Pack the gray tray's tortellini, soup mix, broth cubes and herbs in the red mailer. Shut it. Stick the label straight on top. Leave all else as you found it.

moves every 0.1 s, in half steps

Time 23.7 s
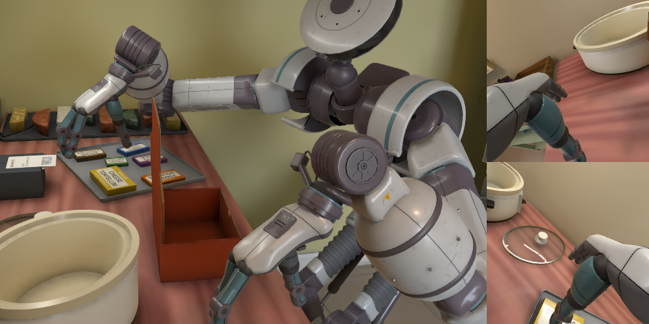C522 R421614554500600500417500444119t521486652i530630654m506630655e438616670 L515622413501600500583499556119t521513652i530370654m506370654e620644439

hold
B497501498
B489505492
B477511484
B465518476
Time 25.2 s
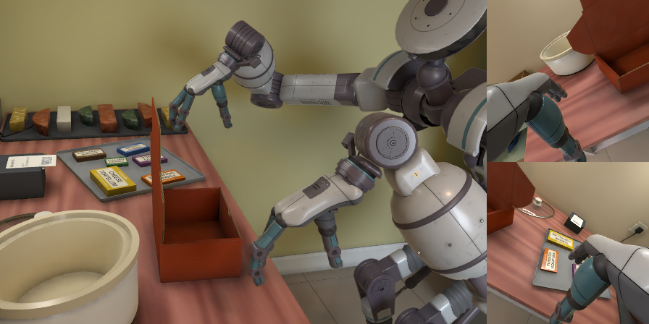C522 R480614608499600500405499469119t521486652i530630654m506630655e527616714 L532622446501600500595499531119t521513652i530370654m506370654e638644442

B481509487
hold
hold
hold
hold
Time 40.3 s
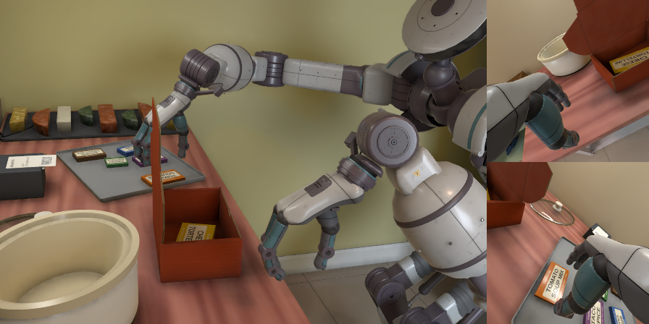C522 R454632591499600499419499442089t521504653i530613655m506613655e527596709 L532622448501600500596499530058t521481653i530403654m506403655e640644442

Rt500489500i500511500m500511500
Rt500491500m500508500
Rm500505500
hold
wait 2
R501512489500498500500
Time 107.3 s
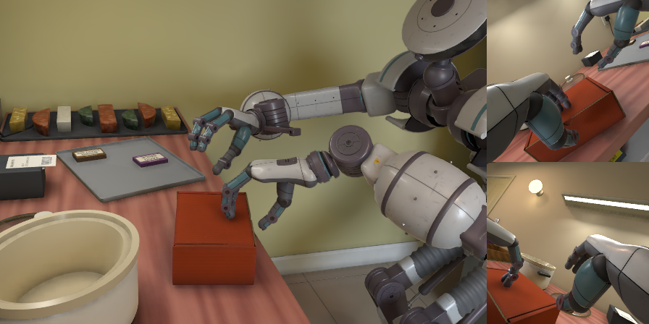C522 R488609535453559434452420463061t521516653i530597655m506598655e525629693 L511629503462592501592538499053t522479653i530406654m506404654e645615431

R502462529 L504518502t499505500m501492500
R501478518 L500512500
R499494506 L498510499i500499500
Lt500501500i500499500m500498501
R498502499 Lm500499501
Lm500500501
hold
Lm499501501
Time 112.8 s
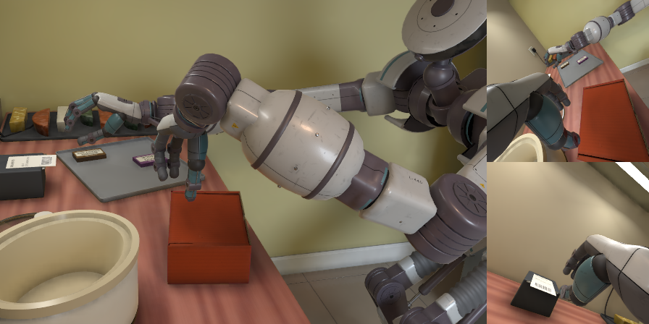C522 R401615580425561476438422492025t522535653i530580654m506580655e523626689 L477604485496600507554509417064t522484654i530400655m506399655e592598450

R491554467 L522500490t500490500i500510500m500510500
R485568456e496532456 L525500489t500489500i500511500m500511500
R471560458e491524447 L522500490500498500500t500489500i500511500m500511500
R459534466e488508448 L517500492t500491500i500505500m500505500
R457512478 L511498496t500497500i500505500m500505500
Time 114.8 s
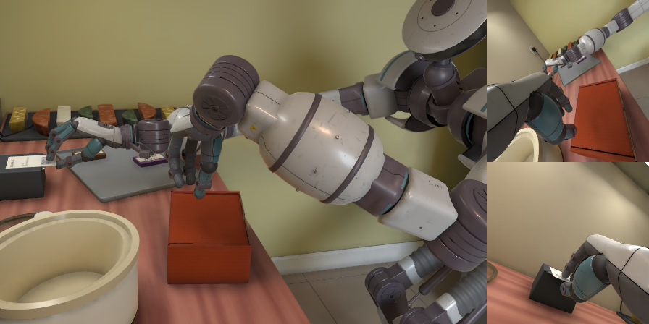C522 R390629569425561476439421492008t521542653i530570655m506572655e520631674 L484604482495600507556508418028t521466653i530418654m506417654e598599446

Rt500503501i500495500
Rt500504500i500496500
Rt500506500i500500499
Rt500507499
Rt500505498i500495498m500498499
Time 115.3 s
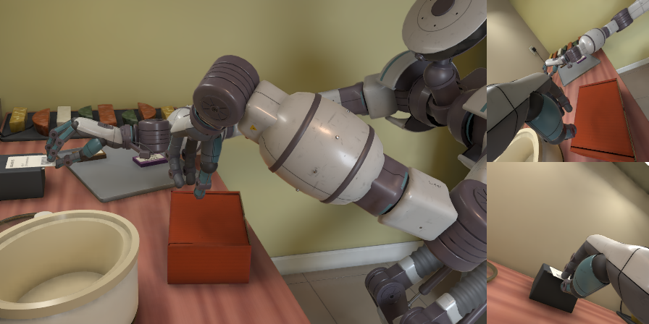C522 R390629569425561476439422492004t521546654i530568655m506573655e520631674 L484604482495600507556508418028t521466653i530418654m506417654e598599446

R500492500t501507497i500491498m500496498
R500482500i500490497
R502462501t501508497i499491497
R506440501t501508497i499491497e491468509
R514414502t501509497i499491497m500498499e487452514
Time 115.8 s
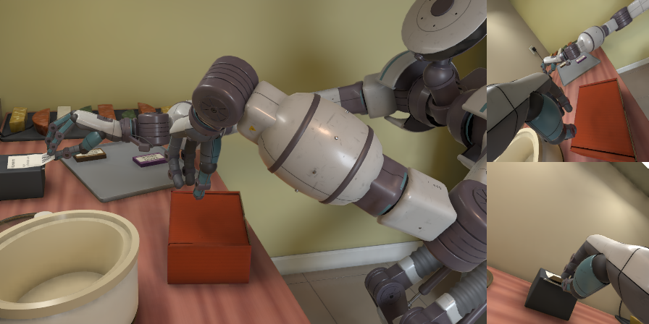C522 R390625569425561476438422492000t522549652i530565654m506570653e519628674 L484604482496600507556508418028t521466653i530418654m506417654e598599446

R518392504i500492497m500497499e488444517
R531398495t501509497i500492497e491452511
R556420475499502502500t501510497i499491497e494470504
R580454451501504503500t501511496i499491496m500496498e496494494
R595482438500506504500t501512496i499490496e498512481
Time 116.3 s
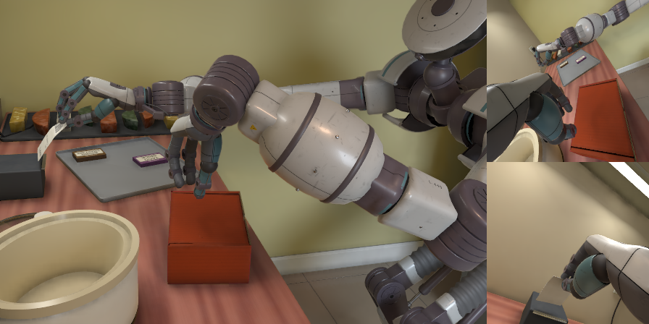C522 R399602566424560477439421493000t521549652i530564655m506570653e517619676 L484604482495600507556508418028t521466653i530418654m506417654e598599446

R600500431500506504500t502513496e499524473
R600506431500506504500e500526467
R602506432500506504500e499526460
R602506430498506504500e498524453
R602506430498506504500e497522448
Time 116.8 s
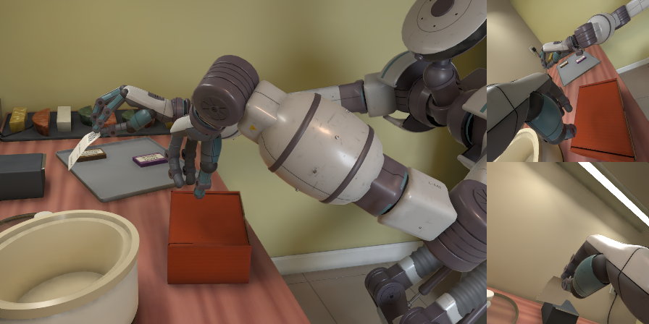C522 R427601548420557480442418497000t521550652i530564654m505569653e517624668 L484604482495600507556508418028t521466653i530418654m506417654e598599446

R601506430500506504500e498520442
R601506430500506504500e499520436
R602506432500506504500e501520430
R602506432499506506500e502518428
R602506430499506506500e504516420
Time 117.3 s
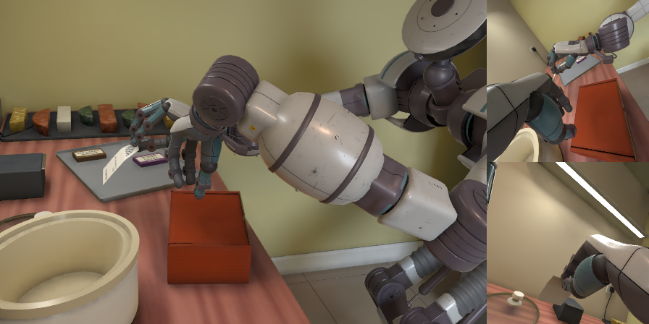C522 R452602532417553483446416500000t521550652i530564654m505569653e516629653 L484604482495600507556508418028t521466653i530418654m506417654e598599446

R601506430500506504500e506514415
R601506430498506504500e509512409
R602504432498508504500e512510407
R602506430500506504500e516510404
R602504430500506504500e518506403
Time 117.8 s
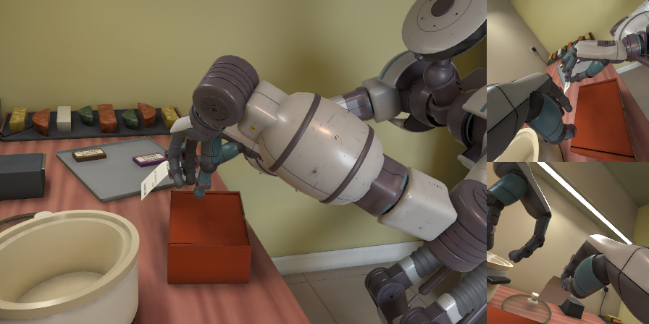C522 R475603517414550487449414504000t521550652i530564654m505569653e519632631 L484604482496600507556508418028t521466653i530418654m506417654e598599446

R602506432500506504500e523504403
R589512440500506504500e525506412
R570528453e524512434
R548544472499504502500e520522461
R529550489e520536485
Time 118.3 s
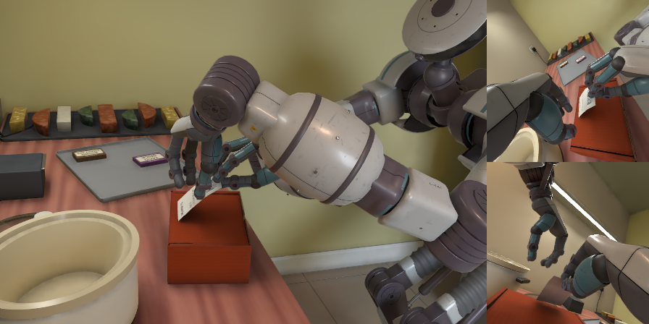C522 R498609502412547491453412506000t521550652i530564654m505569653e524635612 L484604482495600507556508418028t521466653i530418654m506417654e598599446

R518550499500500500500e527556499
R518544504e532568502
R521538503t501512496i500489496m501495498e536570499
R522532501e531556499
R513522500
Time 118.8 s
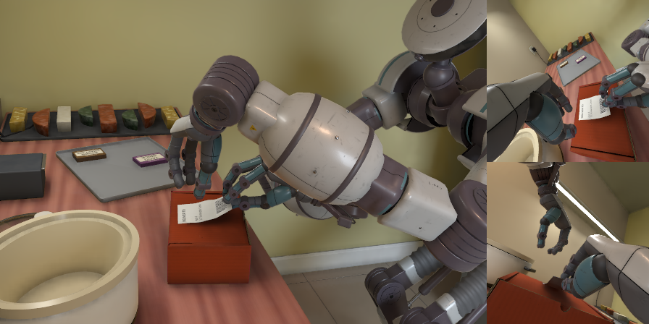C522 R503619502412547491452412506000t521550652i531564655m506569653e532650612 L484604482495600507556508418028t521466653i530418654m506417654e598599446

R506510501
hold
hold
hold
R501500498500502500500e507508494 L496508514
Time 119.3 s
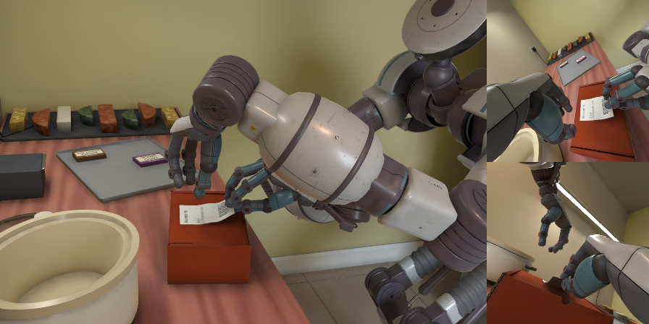C522 R504621502412547491453412506000t521549652i531563655m506569653e533651612 L484604482495600507556508418028t521466653i530418654m506417654e598599446

R500500496500504500500e514518489 L489518533
R500500496500504500500e520522485 L479536561
R499500497500504500500e518520489 L470548581
Re512512492 L465558594
L468562589
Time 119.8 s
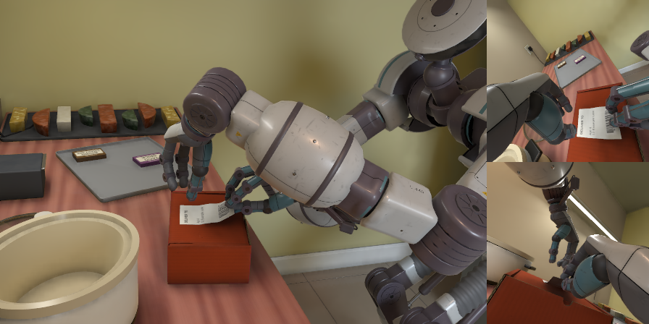C522 R504621501412547493453412507000t521549652i531563655m506569653e537656609 L478613498496600507556508418028t521466653i530418654m506417654e593603450

L479562561
L490560526
L498546504
L501528498
L500512500
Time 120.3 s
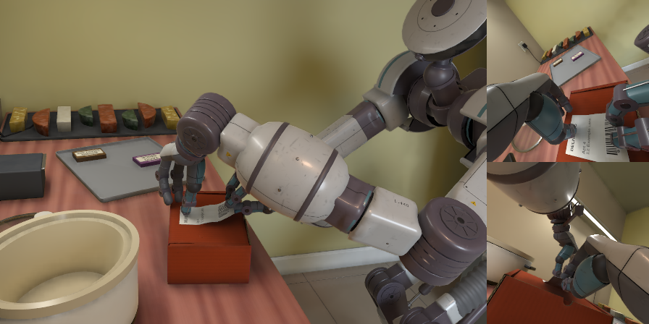C522 R504621501412547493453412507000t522549653i531564655m506568653e537656609 L476625506496600507556508418028t521466653i530418654m506417654e592610452

hold
hold
Lt501501501
hold
hold
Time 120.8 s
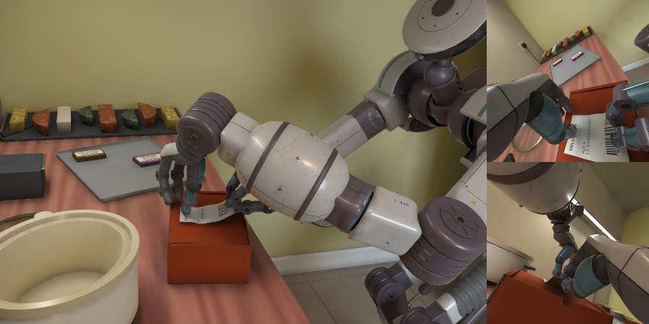C522 R504620501412547493453412508000t522549653i531564655m506568653e537656609 L476625506496600506556508417028t521466653i530418654m506417654e591610452

Rt501509497i499492496m500497498
Rt500503499i499497499m500499499
Rt500499500i500501500m500501500
hold
Rt500499500i500501500m500501500
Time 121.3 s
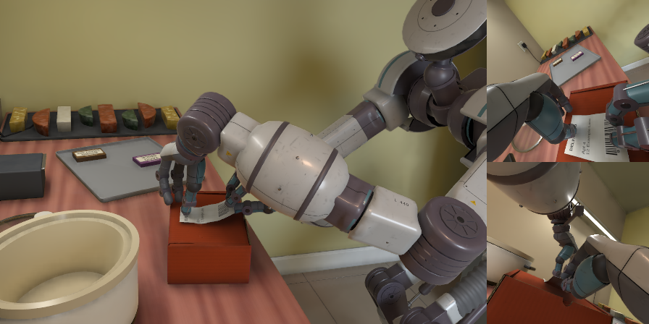C522 R504620501412547493453412507000t522548653i531565655m506569653e537656609 L476625506496600506556508417028t521466653i530418654m506417654e591610452

Rt500499500i500501500m500502500
Rt500497500i500503500m500504500
Rt500492500i500508500m500507501
Rt500490500i500510500m500506501
Rt500491500
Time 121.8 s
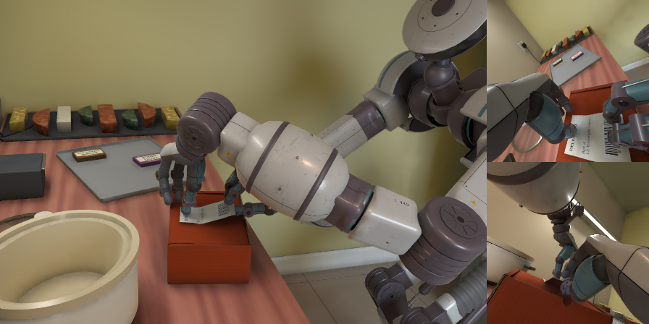C522 R504620501412547493453412507013t521541653i531572655m506575654e537656609 L476625506496600506556508417028t521466653i530418654m506417654e591610452

Rt500494500i499504500m500501501
hold
Lt501502500
R504500500t501500500
R511500501t501501501
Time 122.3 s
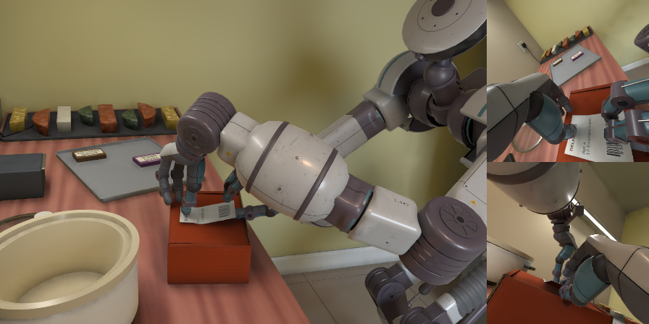C522 R504620501412547493453412507021t521535653i530576655m506576655e537656609 L476625506496600506556508417028t522467653i530418654m506417654e591610452

R518500499t501502501e510512493 Lt501501501
R526500501t500503500e518520490 Le507500494
R548496505t500503500e528530487 Lt500500501
R565492517t500503500e527530488
R560482547e527540508 L498512499t500501500
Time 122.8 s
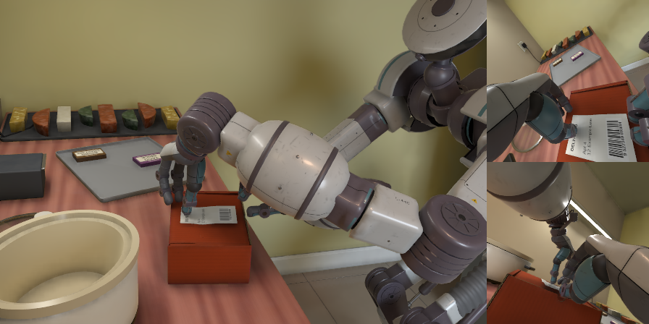C522 R512620502412547493453412507018t522538654i530576655m506576655e541661607 L476625506496600506556508417028t522466654i530418654m506417654e592609452

R539474582e540564534 L498508499
R515470606e555586552 L500492500t499502500
R503468614e547576561 L508474502
R496468615e515542568 L540476503
R496468608e489514572 L567494507t500499500
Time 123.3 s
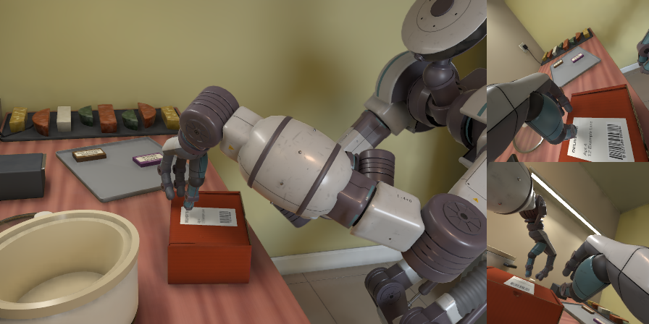C522 R519612527412547492452413507017t522539654i530576655m506576655e550676619 L478622506495600507556508417029t521467653i530418654m506417654e593608450

R498476585e486504560 L556522504
R496484556e491502540 L523532502
R496494529 L500528500
L498510499
L500490500
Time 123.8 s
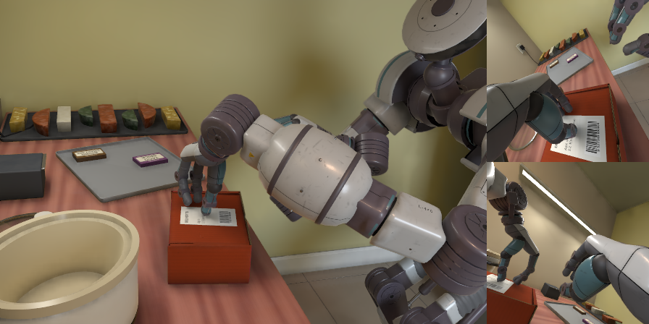C522 R519608541412547492453412507017t522539654i530576655m506576655e548677628 L486625507495600507556508418028t522466653i530418654m506417654e600610447

L509474500
L538476504
L565494508
L555520505
L524530500
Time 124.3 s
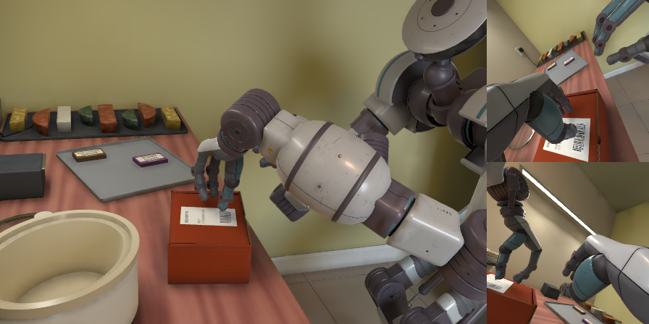C522 R519608541412547493453412507017t522539654i530576655m506576655e548677628 L494623508495600507556508418028t522466653i530418654m506417654e607611443

L500528500
L496508500
L498488499
L503472495497502503500t499500500e499482497
L511480481487508509500e514478489
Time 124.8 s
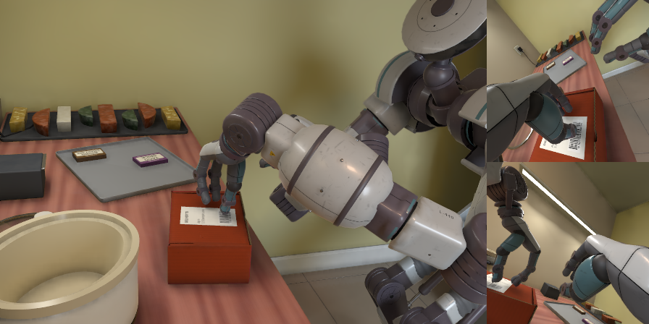C522 R519608540412547493453412507017t522539654i530576655m506576655e548677628 L495623507495600506556508417028t522466653i530418654m506417654e607611443

L521504468478512514500
L519530473482510510500
L507534485
L498526499
L497516501500500500500
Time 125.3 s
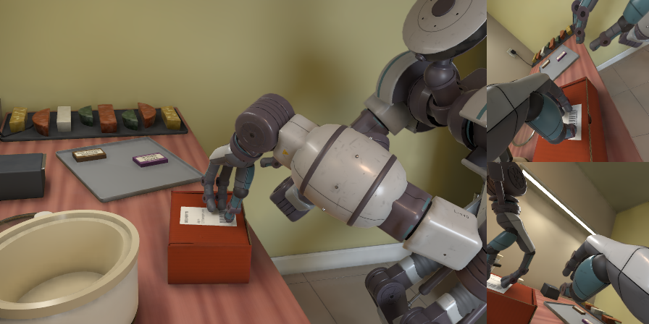C522 R519608540412547493453412507017t522539654i530576655m506576655e548677628 L498626502488599496550502413028t521466653i530418654m506417654e612610440

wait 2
Li500499501
hold
R496502498
R495502497 Li501498501
hold
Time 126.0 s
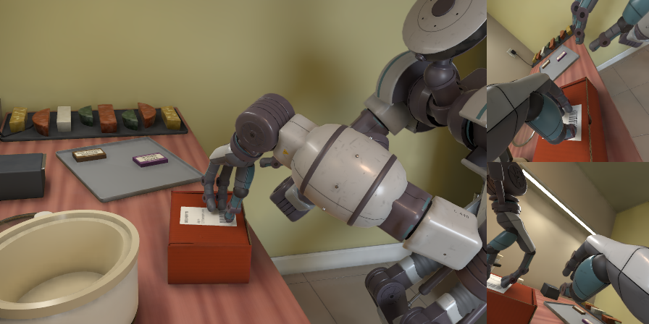C522 R519608540412547493453412507017t522539654i530576655m506576655e548677628 L498626502488599496550502413028t521467653i530419655m506417654e612610440

R496502498
Li500497500
hold
L497514501
L495496502
L487480500i501497501
L460480497500500500500i500499501
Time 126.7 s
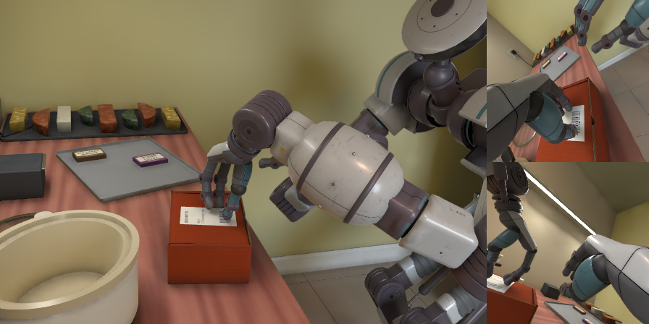C522 R518608540412547493453412507017t522539654i530576655m506576655e548677628 L497625502488599496550502413029t521466653i530416655m506417654e610610441

L437496493498500499500i500501500
L447522495e462500520
L477534498
L498526499i500501500
L502518496
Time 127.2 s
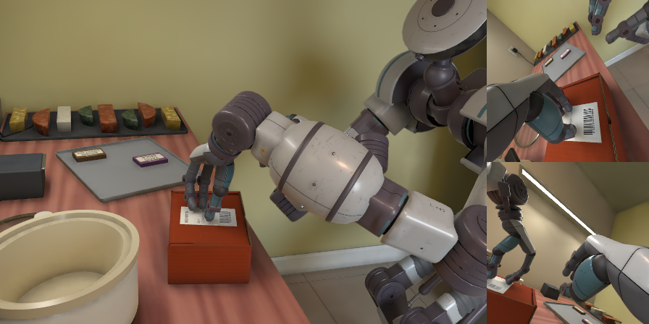C522 R519608541412547493453412508017t522539654i530576655m506576655e548677628 L489626502488599495550502413028t521466653i530418654m506417654e603609444

L497500497
L489484495
L463484494
L441496495
L451520497
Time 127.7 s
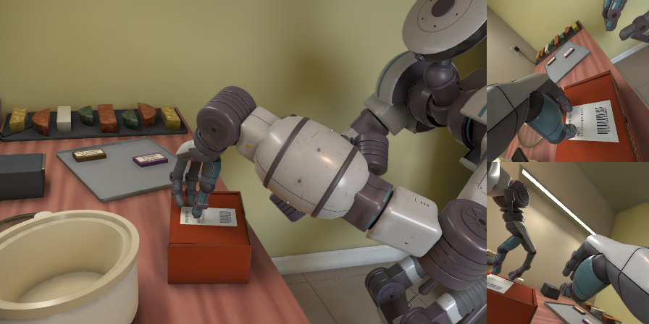C522 R519608540412547493453412507017t522539654i530576655m506576655e548677628 L482624501489599495550502413028t521466653i530418655m506417654e598608447

L477532498
L499526497
hold
Li500499500
hold
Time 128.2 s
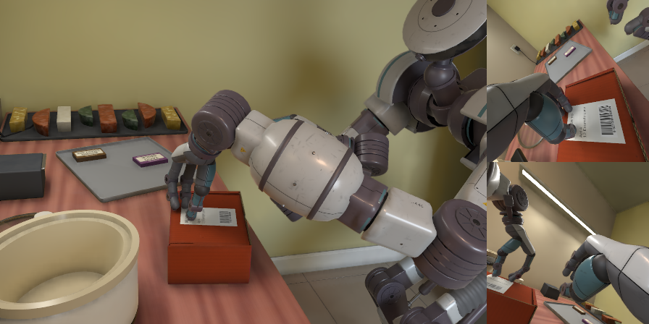C522 R519608541412547493453412507017t522539654i530576655m506576655e548677628 L480625501488599496550502413028t521466653i530418654m506417654e596609449

Lt501501500
Rt499498500i500503500m500503500 L497514497t501505500i500495500m500497500e503496497
Rt499494500i500506500m500506500 L497502497t502510500i500491500m500493500
Rt500491500i500509500m500509500 L497474492t502515500i500485500m500490500
Rt500489500i500511500m500511500 L496438485t501518500i500482500m500489500
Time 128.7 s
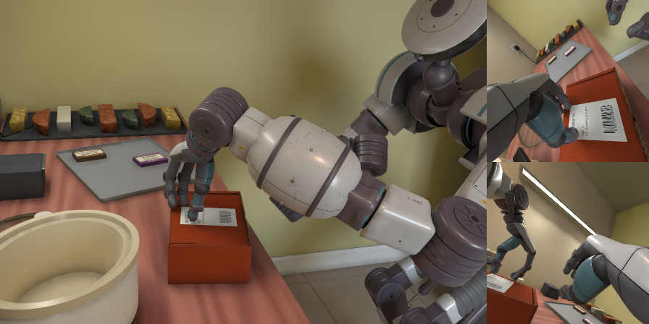C522 R518608540412547493453412507027t521534654i530582655m506582655e548677628 L479624500489599495550501413044t522474653i530410654m506411654e596608449

Rt500490500i500510500m500509500 L494412466t500508500i500491500
Ri500506500 L487414446t499501500i500499500
L482424428i500504500e483450508
L480432425e482450510
L484442435e485454509
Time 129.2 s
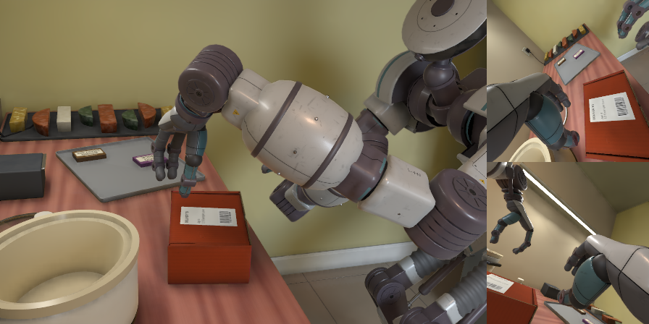C522 R518608540412547493453412507046t521525654i530591655m506591655e548677628 L475603485489599496550502413057t522481653i530404654m505403654e591596451

L488460455
L494476475
L498490490
L499498497
hold
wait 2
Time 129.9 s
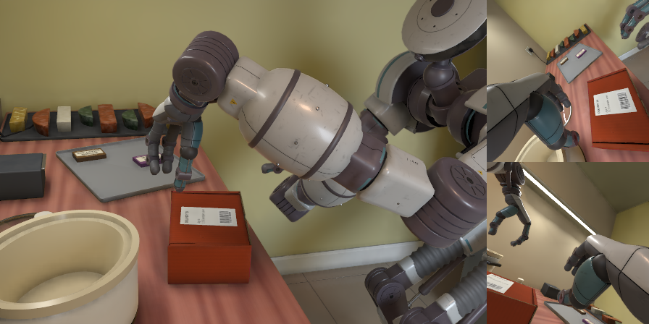C522 R518608540412547493453412507046t521525654i530591655m506591655e548677628 L474598480489599495550501413057t522481653i530404654m505403654e590592452

hold
R502500501
hold
hold
hold
hold
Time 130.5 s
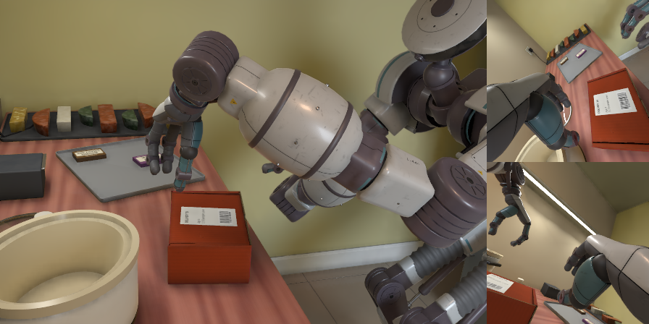C522 R519608540412547493453412507046t521525654i530591655m506591655e548677628 L474598480489599495550501413057t522481653i530404654m505403654e590592452

hold
hold
hold
hold
hold
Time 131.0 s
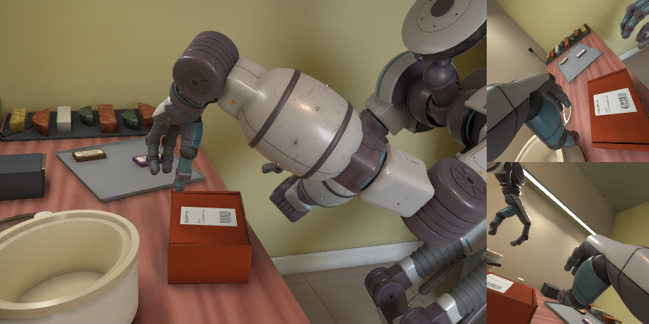C522 R519608540412547493453412507046t521525654i530591655m506591655e548677628 L474598480489599495550501413057t522481653i530404654m505403654e590592452

done
